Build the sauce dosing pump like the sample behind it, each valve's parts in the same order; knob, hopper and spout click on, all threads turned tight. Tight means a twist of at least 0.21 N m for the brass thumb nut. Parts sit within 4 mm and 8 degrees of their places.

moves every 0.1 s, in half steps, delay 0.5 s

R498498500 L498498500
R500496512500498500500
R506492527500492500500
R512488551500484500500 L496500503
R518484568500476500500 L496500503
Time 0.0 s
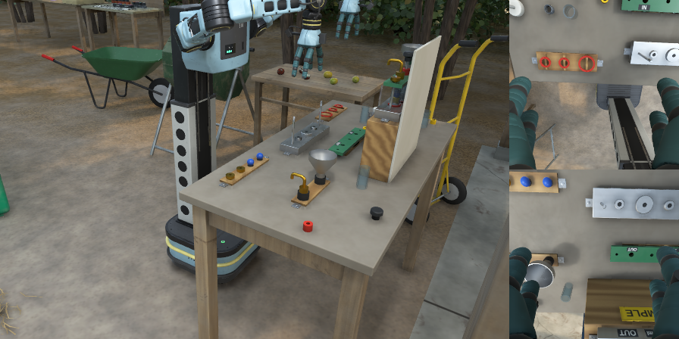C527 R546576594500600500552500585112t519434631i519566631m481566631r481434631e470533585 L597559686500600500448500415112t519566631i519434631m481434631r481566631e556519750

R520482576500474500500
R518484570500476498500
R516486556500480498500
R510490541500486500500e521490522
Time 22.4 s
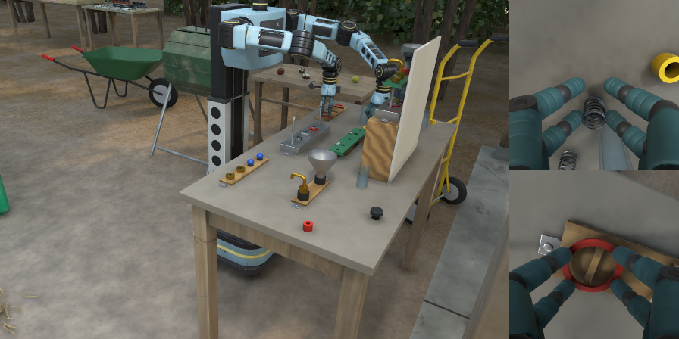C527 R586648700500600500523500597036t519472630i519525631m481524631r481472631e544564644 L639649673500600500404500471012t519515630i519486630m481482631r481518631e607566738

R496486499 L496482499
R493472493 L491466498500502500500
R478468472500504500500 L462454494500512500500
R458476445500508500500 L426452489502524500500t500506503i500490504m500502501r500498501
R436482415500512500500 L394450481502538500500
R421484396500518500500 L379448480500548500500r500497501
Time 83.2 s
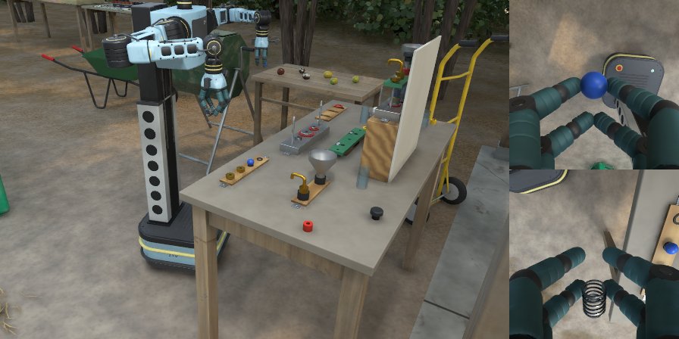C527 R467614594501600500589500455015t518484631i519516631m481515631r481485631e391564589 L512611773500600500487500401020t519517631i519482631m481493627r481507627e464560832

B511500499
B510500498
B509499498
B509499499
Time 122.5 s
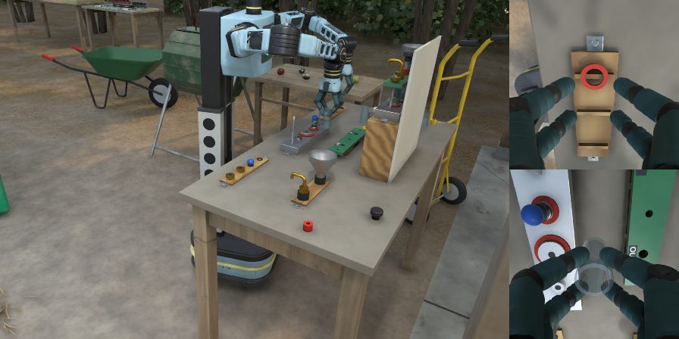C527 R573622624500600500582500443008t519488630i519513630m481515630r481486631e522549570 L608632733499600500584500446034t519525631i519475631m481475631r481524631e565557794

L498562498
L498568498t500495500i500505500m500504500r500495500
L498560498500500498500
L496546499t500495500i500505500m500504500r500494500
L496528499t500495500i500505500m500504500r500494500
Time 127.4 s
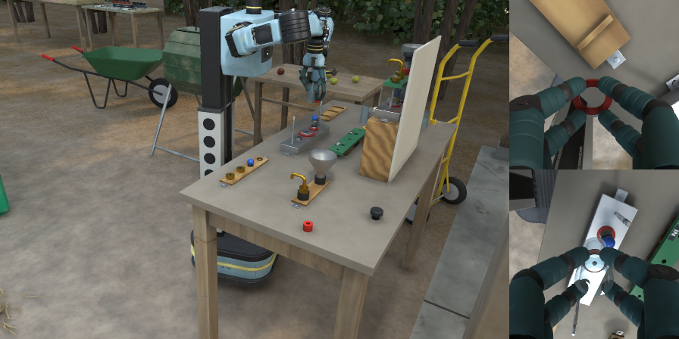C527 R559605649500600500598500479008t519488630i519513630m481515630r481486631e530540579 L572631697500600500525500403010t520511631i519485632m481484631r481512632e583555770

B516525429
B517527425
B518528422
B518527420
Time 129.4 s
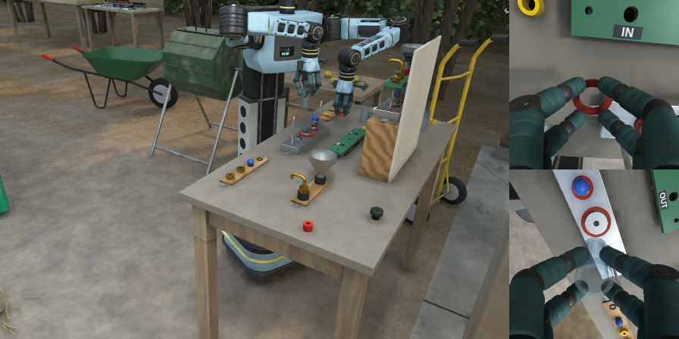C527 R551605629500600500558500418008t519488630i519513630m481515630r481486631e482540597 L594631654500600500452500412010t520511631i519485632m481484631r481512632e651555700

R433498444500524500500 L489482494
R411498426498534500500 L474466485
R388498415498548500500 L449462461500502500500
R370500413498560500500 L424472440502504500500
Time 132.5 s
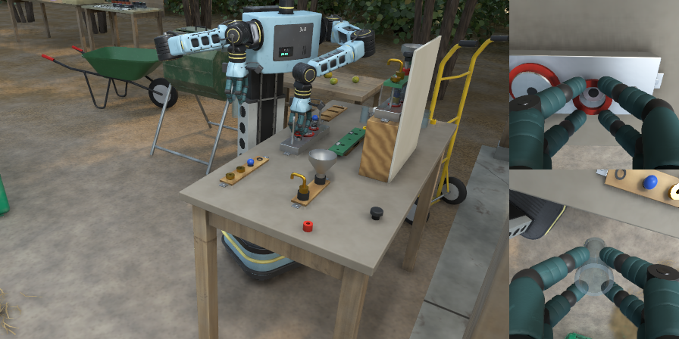C527 R486605601500600500471500404008t519488630i519513630m481515630r481486631e422568638 L546639615500600500446500416010t520511631i519485632m481484631r481512632e606563658

L500516502
L501514504
hold
L500504502
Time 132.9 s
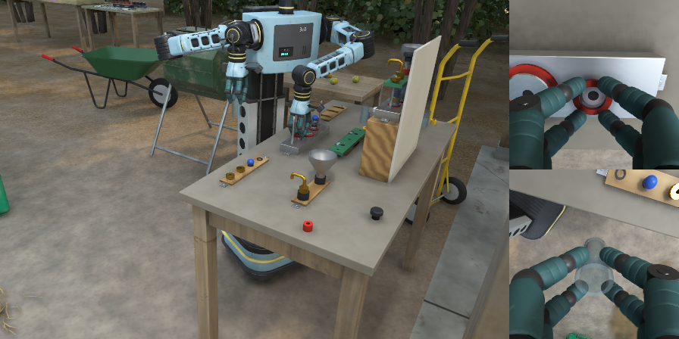C527 R486605601500600500471500404008t519488630i519513630m481515630r481486631e422568638 L545641615500600500446500416010t520511631i519485632m481484631r481512632e606565658

hold
hold
hold
hold
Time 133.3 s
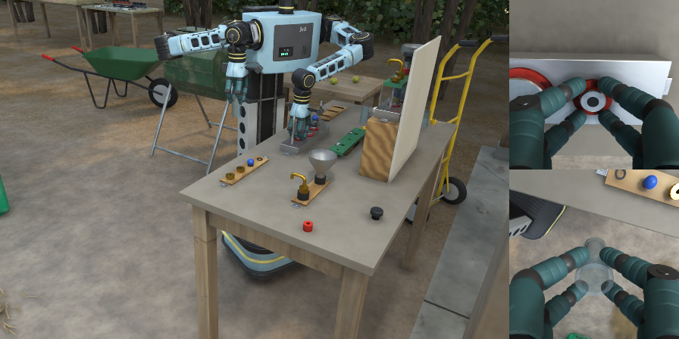C527 R486605601500600500470500404008t519488630i519513630m481515630r481486631e422568638 L545644615500600500446500416010t520511631i519485632m481484631r481512632e605566658

Lt499496497i500511495m500510496r500490495
Lt499503499i500502498m500502498r500500498
Lt499509500i500496499m500496500r500507499
Lt499509501i500494500m500495500r500508500
Li500494501m500494501
L501498504m500497500
Li500499500m500499500r500501500
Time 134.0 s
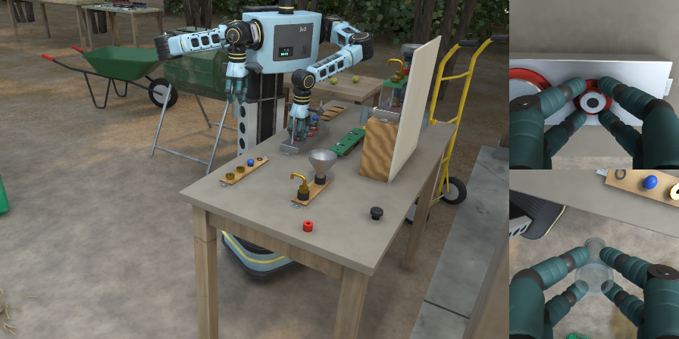C527 R486605601500600500470500404008t519488630i519513630m481515630r481486631e422568638 L545644615500600500446500416010t520511631i519485631m481485631r481512632e605566658

hold
hold
L500496502
L500480502
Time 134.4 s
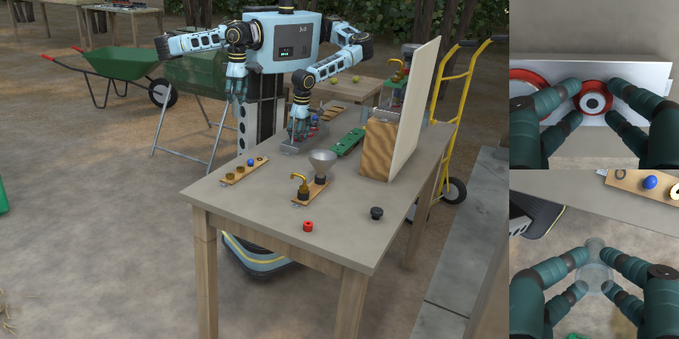C527 R486605601500600500471500404008t519488630i519513630m481515630r481486631e422568638 L545645615500600500446500416024t519520631i519480631m481480631r481520631e605567658

L500460502
L501430504
R505500503 L503406504
R523500503500496500500 L510380508t500499500
R546502505500490500500 L525370513500496500500
R577504509500480500500 L566394531502490500500
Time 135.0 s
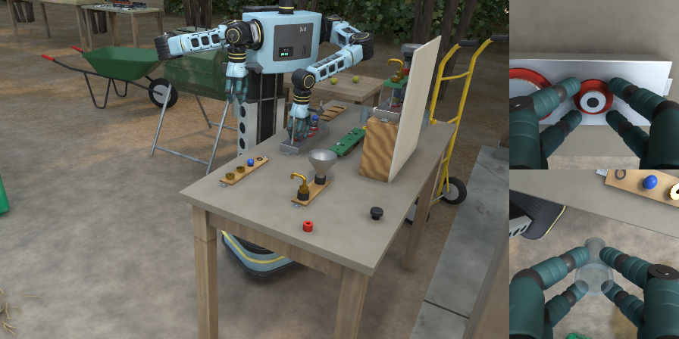C527 R486605601500600500470500404008t519488630i519513630m481515630r481486631e422568638 L545644615500600500446500416024t519521631i519480631m481480631r481520631e605566658

R601506516500470500500 L606432550502484500500t500505500i500496500m500496500r500505500
R627506531500458498500 L636472564502480500500t500505500
R642508544500446498500e595428388 L647494570502478500500m500496500r500504500
R644508562500436498500 L650508573502476500500i500498500
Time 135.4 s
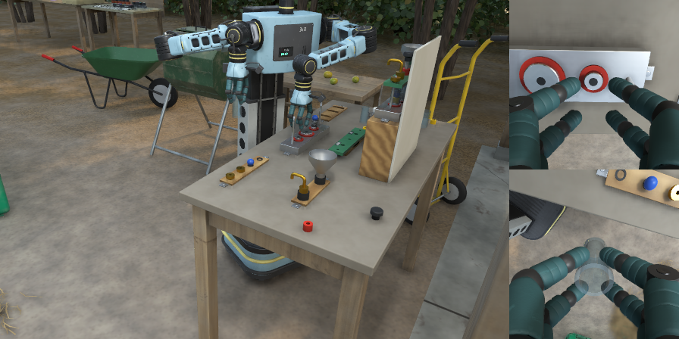C527 R487605601500600500471500404008t519488630i519513630m481515630r481486631e422568637 L546629615500600500446500416024t519520631i519480631m481480631r481520631e608559658

R638510576502430498500 L648512574502474500500
R633510589502428498500 L646516572502472500500
R628510598502426498500 L646516572502470500500
R626510605502428498500 L646516572502468500500
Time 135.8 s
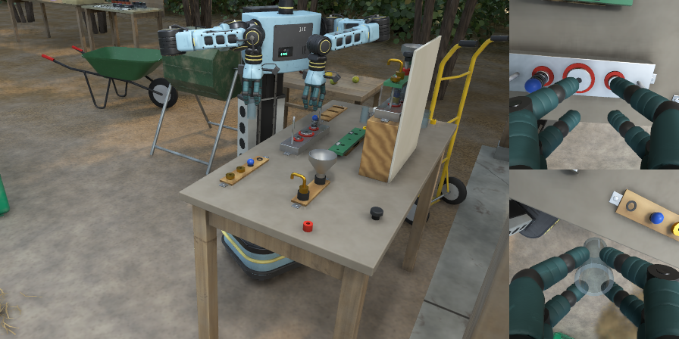C527 R503606603500600500487500401008t519488630i519513630m481515630r481486631e430559622 L561614622500600499452499412030t519523631i519477631m481477631r481523631e624551666

R622510606502430498500e676470470 L648516572502468498500e553510636
R615508603502440498500 L648516572502468498500e536512635
R605508593502448498500 L648516572502466498500e524516636
R588506580502460498500 L646516572502466500500e510516627
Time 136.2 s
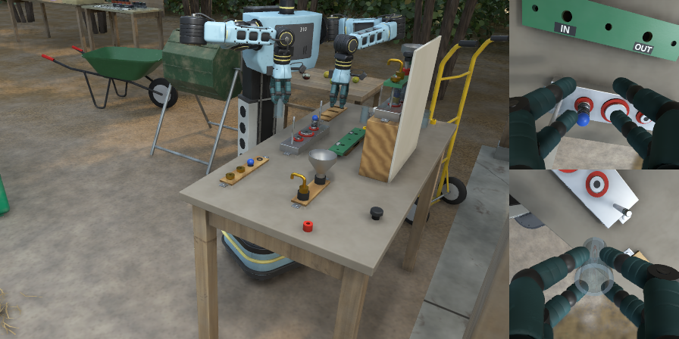C527 R528608614499600500526500404008t519488630i519513630m481515630r481486631e453547603 L587616634499600499466499406033t519525631i519476631m481475631r481525631e643551686

R570506563502472498500 L646516572502466500500
R548508543501482496500 L643514570502466498500
R528510527 L643514570502468498500
R513510514 L645514570502468498500
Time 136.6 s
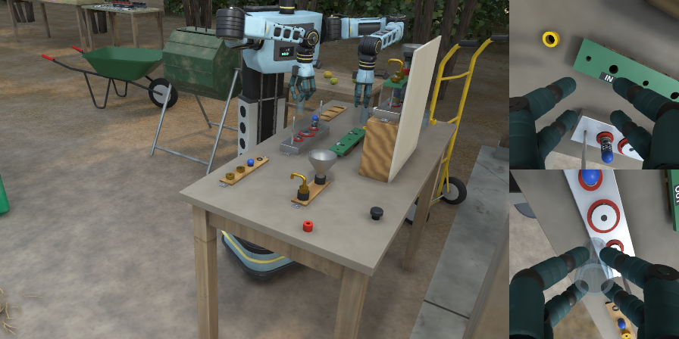C527 R549610631499600499563500422008t519488630i519513630m481515630r481486631e484541597 L613619645499600499485499401033t519525631i519476631m481475631r481525631e653553710

R503508505 L645514570502468498500
L645514570502470498500
L645516570502472498500
L646516572502474498500
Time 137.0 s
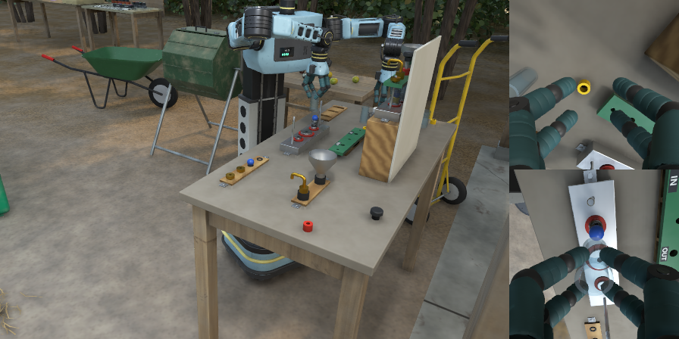C527 R563611643499600500577501436008t519488630i519513630m481515630r481486631e503541599 L638621658499600499505499400033t519525631i519476631m481475631r481525631e654557732

L645516570502476498500
L637516568502478498500e504498489
L625518562502482498500e508496480
L603524552501486496500e509498474
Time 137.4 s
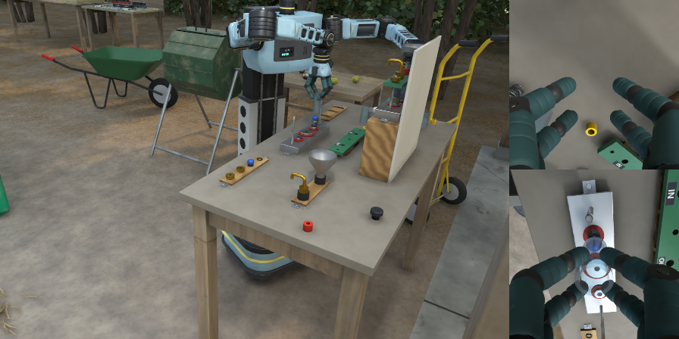C527 R565613645500600500578500438008t519488630i519513630m481515630r481486631e506542600 L664624669499600499524499403033t519525631i519476631m481475631r481525631e652560745

L578530539501490496500e509502474
R496500501500498500500 L544536524e508504478
L519536512e505504483
L503528505
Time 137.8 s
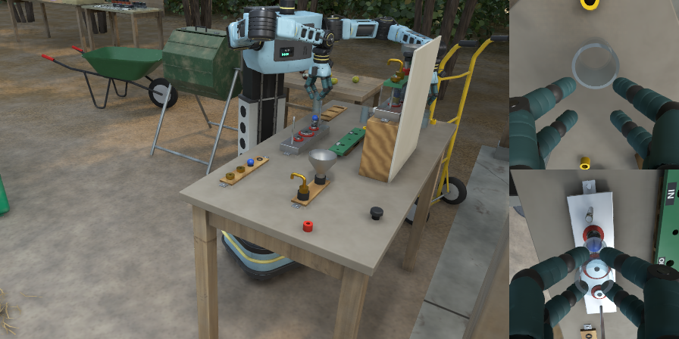C527 R565613645500600500578500438008t519488630i519513630m481515630r481486631e505542600 L689626681498600499538500408033t519525631i519476631m481475631r481525631e651561747

L498516502
hold
hold
hold
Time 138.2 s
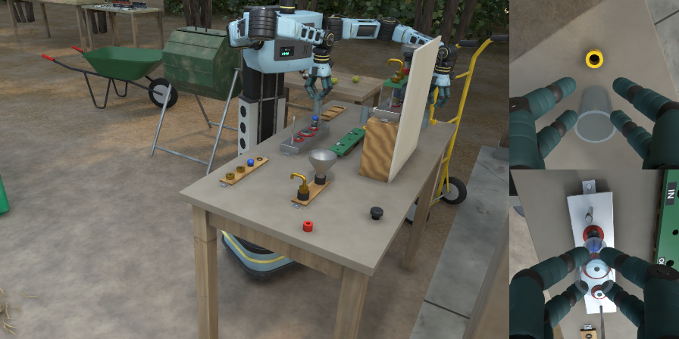C527 R565613645500600500578500438008t519488630i519513630m481515630r481486631e505542599 L705631688499600500544500410033t519525631i519476631m481475631r481525631e652561742

hold
hold
R496500499 L496498501
R493500497 L494498499
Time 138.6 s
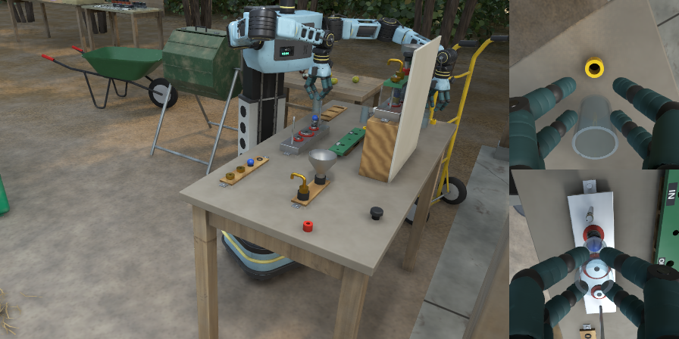C527 R565613645500600500579500438008t519488630i519513630m481515630r481486631e506542599 L705635689500600500544500410033t519525631i519476631m481475631r481525631e653561741

hold
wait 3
R498508502500500502500 L496518501
R500518502501500506500 L494540501
R500522502 L494560501
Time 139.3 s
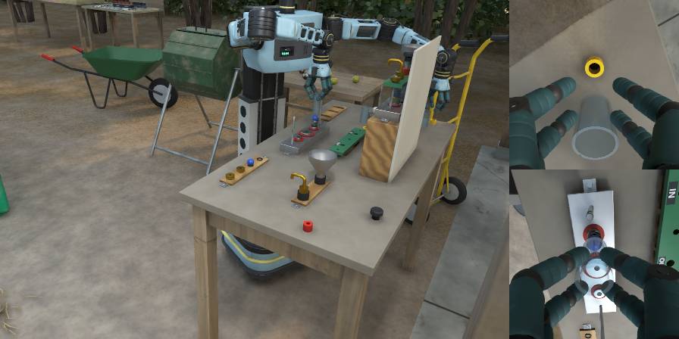C527 R565613645500600500579500438008t519488630i519513630m481515630r481486631e505542599 L705636688500600500544500410033t519525631i519476631m481475631r481525631e653561741

R500520500 L496566501
R498518500 L498558500
R496520501 L496544499
R496526503 L496526501
R496532503 L496514501t500495500i500505500m500505500r500495500
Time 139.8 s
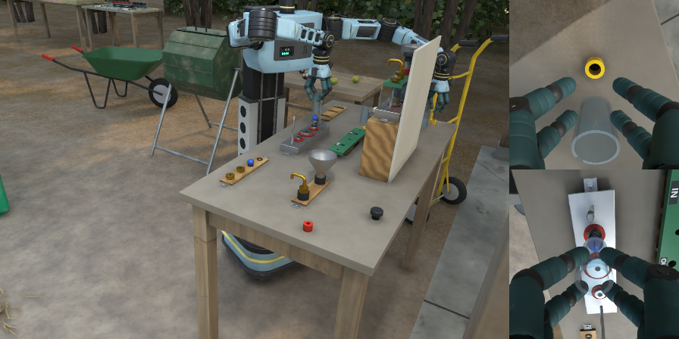C527 R565615645499600500579501438008t519488630i519513630m481515630r481486631e506542599 L705639688500600500545500410033t519525631i519476631m481475631r481525631e653562741

R498540500
R498546500 Lt500495500i500505500m500505500r500495500
R498544500 Lt500495500i500505500m500505500r500495500
R496536501 Lt500498500i500502500m500502500r500498500
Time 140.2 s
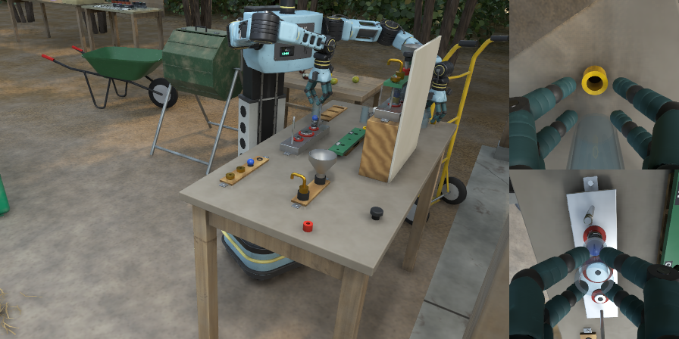C527 R565619645497600501579502438008t519488630i519513630m481515630r481486631e507544599 L705649688500600500545500410033t519525631i519476631m481475631r481525631e654564737

R496524501 Lt500496498i500507498m500506498r500494498
R496514501 Lt500493497i500512496m500510496r500490496
Lt500492497i500514495m500511496r500489496
Lt500491497i500514495m500509497r500491497
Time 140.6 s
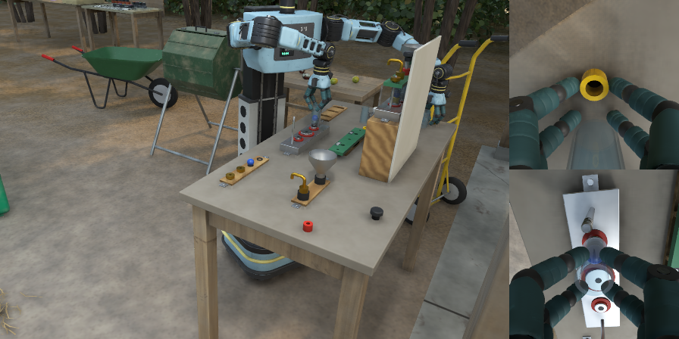C527 R565625645497600501579503438008t519488630i519513630m481515630r481486631e509548599 L705651688500600500544500410024t519520631i519480631m481480631r481520631e654565737

hold
hold
Rt499504498i500491496m500491497r500510496 L496480501
Rt499499499i500498498m500497499r500503498 L496458501
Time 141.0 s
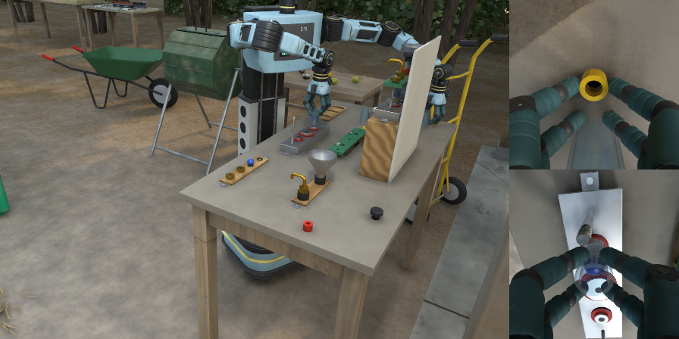C527 R565631645497600501579502438008t519488630i519513630m481515630r481486631e510551599 L705651688500600500544500410021t519518631i519481631m481486630r481514630e654565737

Rt499492501i500506500m500505501r500495500 L498426500
R496496503t499490501i500509501m500507501r500492500 L496402501
R496482503498500498500t500491501i500510501m500508501r500492500e498486500 L487378497500506500500
R496464501497502496500t500493501i500509501m500507501r500492501e492474502 L471368490500518500500
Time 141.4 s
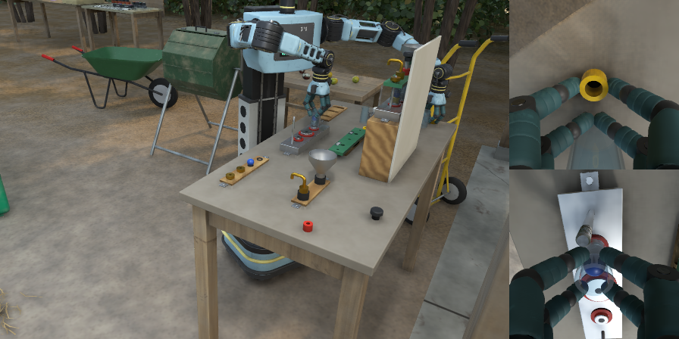C527 R565631645498600501579502438008t519488630i519513630m481515630r481486631e510551599 L705651688500600500544500410020t519518630i519482631m481493627r481507627e654565737

R491440494497504496500t500496500i500505500r500496500e480462500 L433390471500536500500
R476426484500510498500t500498500i500502500m500502500 L394428452502554502500
R444434458500520500500 L364466436502570502500
R410460431500532500500 L353488430502580502500
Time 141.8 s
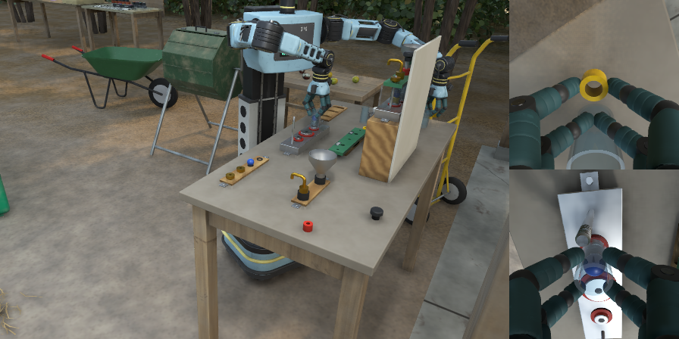C527 R565631645498600501579502438019t519482631i519517630m481518631r481482631e510551599 L705641688500600500544500410020t519518630i519482631m481493627r481507627e653562741

R386490411500544500500 L351502431500586502500
R372510406500552500500e330512496 L356506434500590502500
R372520406500558502500 L361510439498592502500
R373524408500562502500 L367510442498592502500
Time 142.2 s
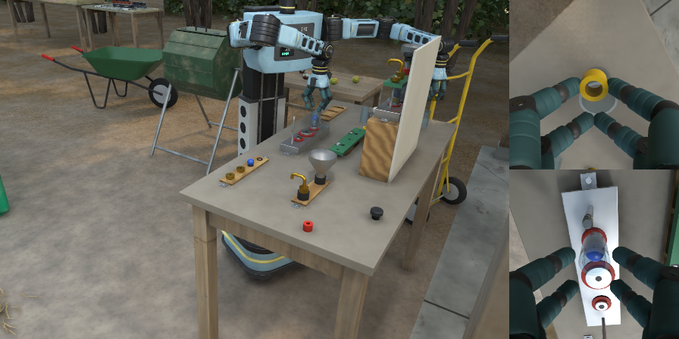C527 R564622644499600499577500436033t519475631i519525631m481524631r481476631e506545599 L695622684501600500528499404020t519518630i519482631m481493627r481507627e651560747

R375526407498566502500 L372510443501594504500
R374528404498568502500 L376508444501594504500
R375530399498568502500 L378508445500594502500
R379530396500568502500 L381508447498592502500
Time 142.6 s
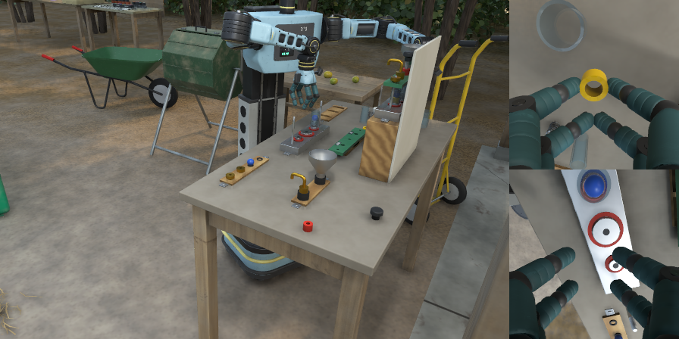C527 R547618630500600500560500420033t519475631i519525631m481524631r481476631e481544596 L670621672501600501478501402020t519518630i519482631m481493627r481507627e651560746

R387530389498566502500 L383508449500592502500
R398528382498562502500e458524541 L385508448500592502500e500470400
R418526378498552502500e479512525 L385510448500592502500e492468393
R436524380498544502500 L387508446498592502500e486472391
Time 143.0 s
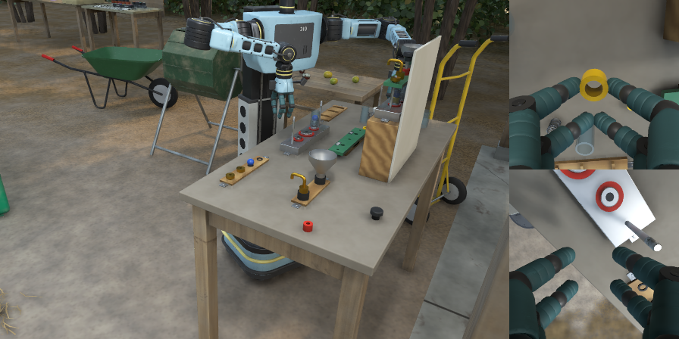C527 R525622613500600500526500403033t519475631i519525631m481524631r481476631e451552604 L648623662501600501429501429020t519518630i519482631m481493627r481507627e654560737

R454522395498534502500 L383508447498592502500
R468516413496524501500 L381508447498592502500
R480516441496516501500 L379508447500592502500
R486516462 L377508446500592502500
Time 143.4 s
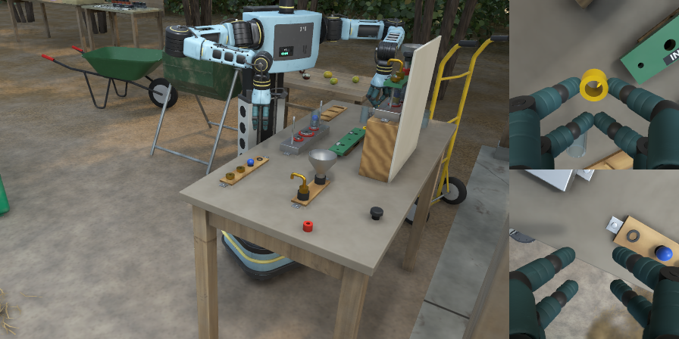C527 R506627594501600501486501401033t519475631i519525631m481524631r481476631e434559617 L628624652501600501402501478020t519518630i519482631m481493627r481507627e655559722

R492514483 L369508441498592502500
R497510495 L365510438498590502500
L358510435498588502500e403512385
R500502502500500500500 L356510436498584502500e393508396
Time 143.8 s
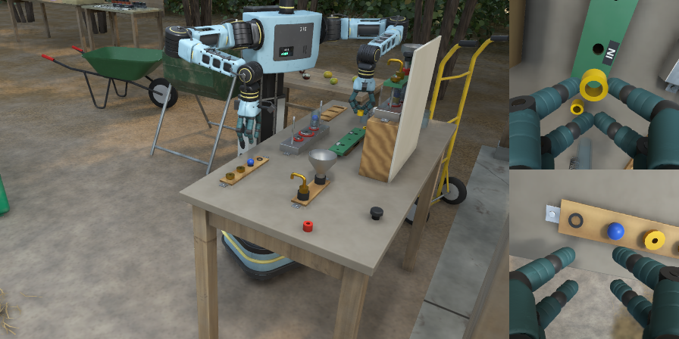C527 R497631575500600501464501407033t519475631i519525631m481524631r481476631e434559616 L607626642501600501406501534020t519518630i519482631m481493627r481507627e652555702

Re505496497 L361512439498576502500e386514411
L372514443498564502500
L394518452498548502500
L421526465496534503500
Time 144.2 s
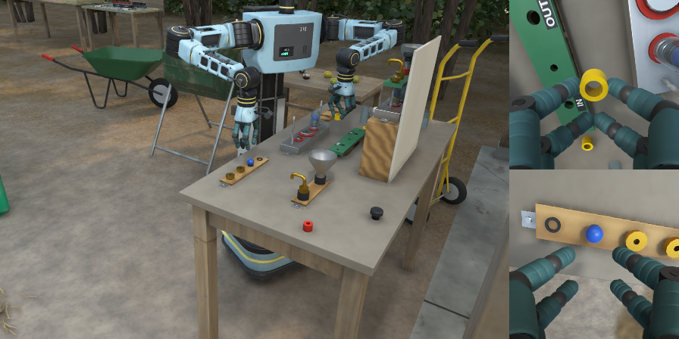C527 R495633570500600500461500408033t519475631i519525631m481524631r481476631e436559615 L585628632501600501438500579020t519518630i519482631m481493627r481507627e640557681

L455532481
L480536494
L496528499
L502518502
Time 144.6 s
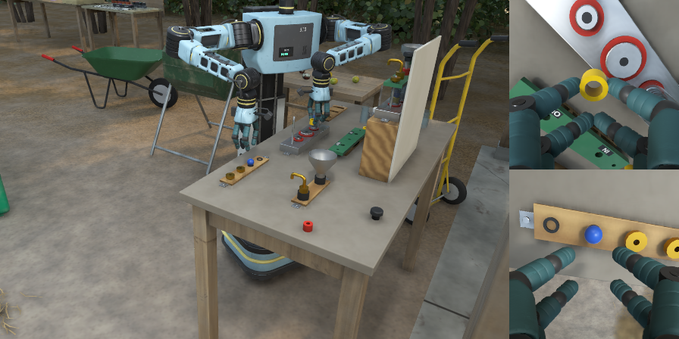C527 R495634569500600500461500408033t519475631i519525631m481524631r481476631e436559615 L561630620501600501481499598020t519518630i519482631m481493627r481507627e621559664

L502508502500500500500
hold
hold
Lt500492498i500515495m500501500
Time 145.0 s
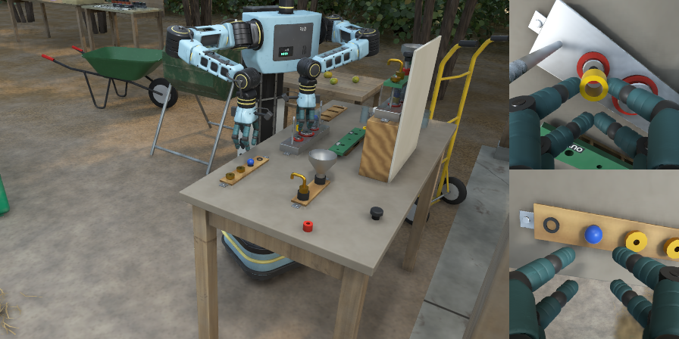C527 R495634570500600500461500408033t519475631i519525631m481524631r481476631e436559615 L550635615500600501496500600020t519518630i519482631m481493627r481507627e611563659

hold
hold
hold
R503498504 L503498504
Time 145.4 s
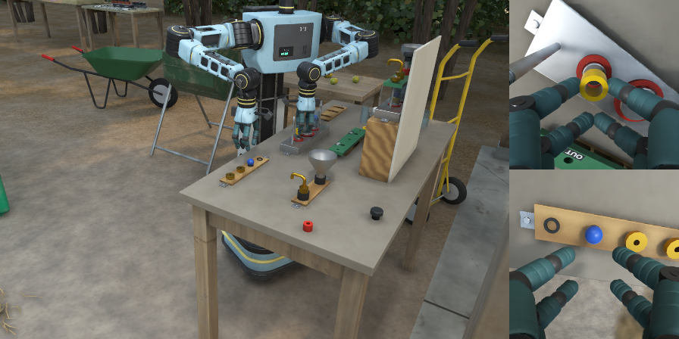C527 R495634570500600500461500408033t519475631i519525631m481524631r481476631e436559615 L550638615500600500496500600020t519518630i519482631m481493627r481507627e610564659

R505496505
L503500504
L503500504
hold
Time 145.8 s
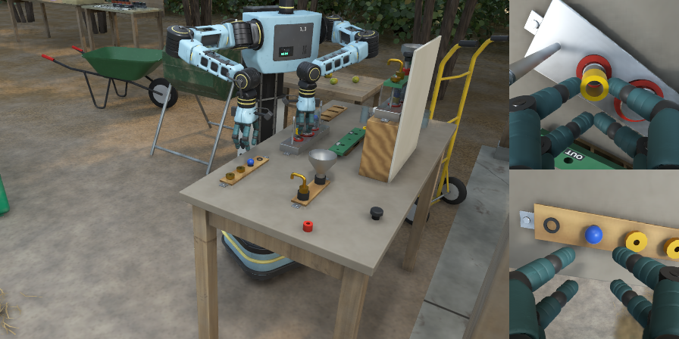C527 R495634570500600500461500408033t519475631i519525631m481524631r481476631e436559615 L550638615500600500496500600020t519518631i519482631m481493627r481507627e610564659

hold
hold
R500520502 L500508502
R500542502 L498518502
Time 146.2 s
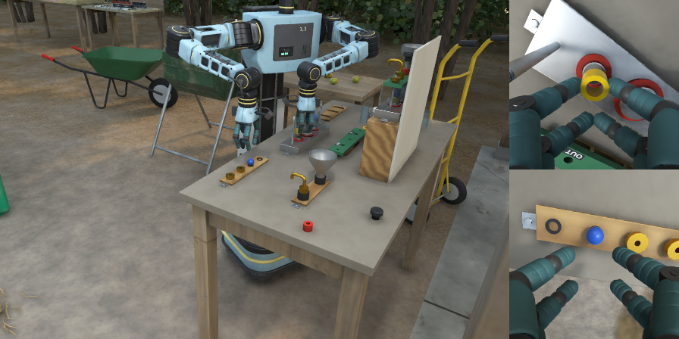C527 R495634570500600500461500408033t519475631i519525631m481524631r481476631e436559614 L550638615500600500496500600020t519518631i519482631m481493627r481507627e610564659

R498562502 L498520502
R500568502 L500514502
R498560502 L501506504
R500546502
R500528502
R501514504
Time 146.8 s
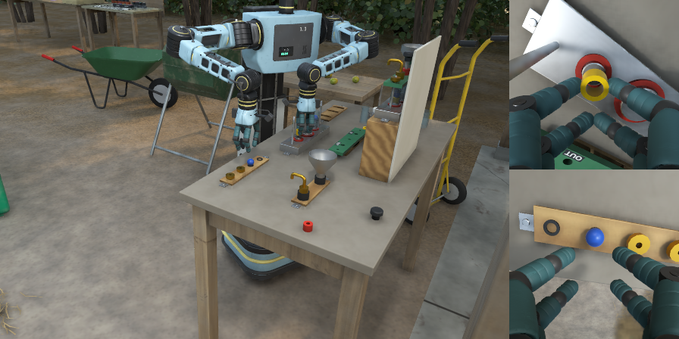C527 R495637570500600500461500408033t519475631i519525631m481524631r481476631e437559614 L550639615500600500496500600020t519518631i519482631m481493627r481507627e610565659

hold
hold
hold
Rt500505500i500495500m500495500r500504500
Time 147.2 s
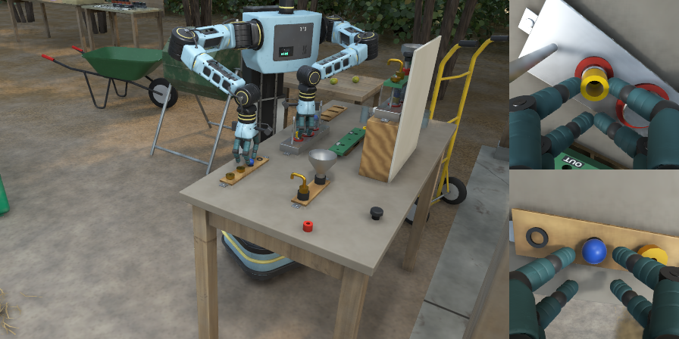C527 R495648569500600500461500408033t519475631i519525631m481524631r481476631e440560611 L550641615500600500496500600020t519518631i519482631m481493627r481507627e610566659

hold
Rt500505500m500495500
Rt500505500i500495500m500495500r500504500
Rt500504500r500504500
Rt500501500i500501500
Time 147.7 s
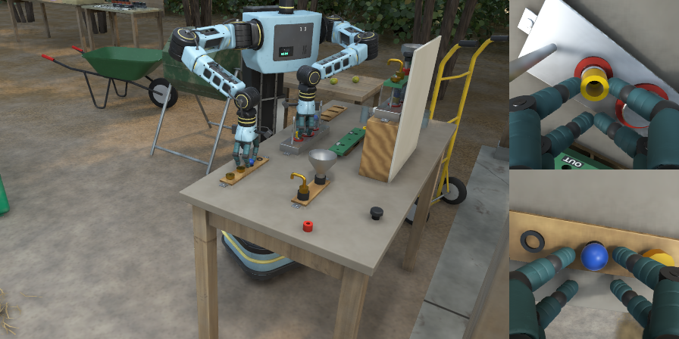C527 R495650570500600500461500408033t519475631i519525631m481524631r481476631e440561611 L550641615500600500496500600020t519518631i519482631m481493627r481507627e610566659

Rt500502499i500496499m500497499
R500500502t500506498i500491497m500493497r500506498
Rt500509497i500485495m500488495r500510496
hold
